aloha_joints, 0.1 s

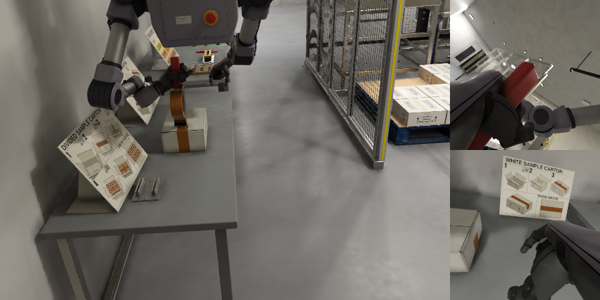R joints 33 -9 63 33 -93 -48, 532 -63 176, -35 14 -93, 44 90 -3, 38, tips 15 10 124, 24 82 125, 5 44 74, -11 40 66, -27 37 60. L joints -42 16 126 133 -59 -37, 191 51 359, -14 -98 16, -91 7 -40, 0, tips 14 -33 121, 20 -31 78, 5 -33 76, -10 -28 73, -25 -28 68. Torso joints 618. Base. Camera -1444 -57 814, 89 0 -46, -4 -100 -7
[-0.737, 0.283, 2.199, 2.314, -1.026, -0.651, 0.00, 0.014, -0.033, 0.121, 0.020, -0.031, 0.078, 0.005, -0.033, 0.076, -0.010, -0.028, 0.073, -0.025, -0.028, 0.068, 0.569, -0.156, 1.107, 0.578, -1.622, -0.845, 0.40, 0.015, 0.010, 0.124, 0.024, 0.082, 0.125, 0.005, 0.044, 0.074, -0.011, 0.040, 0.066, -0.027, 0.037, 0.060, 0.618, 0.000, 0.000, 0.000]

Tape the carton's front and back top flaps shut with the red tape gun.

[-0.655, 0.251, 2.153, 2.280, -1.021, -0.568, 0.00, 0.014, -0.034, 0.121, 0.020, -0.033, 0.075, 0.005, -0.033, 0.068, -0.010, -0.027, 0.068, -0.025, -0.028, 0.063, 0.568, -0.156, 1.111, 0.578, -1.626, -0.842, 0.40, 0.015, 0.010, 0.124, 0.023, 0.082, 0.125, 0.005, 0.044, 0.074, -0.011, 0.040, 0.065, -0.027, 0.037, 0.060, 0.617, 0.000, 0.000, 0.000]
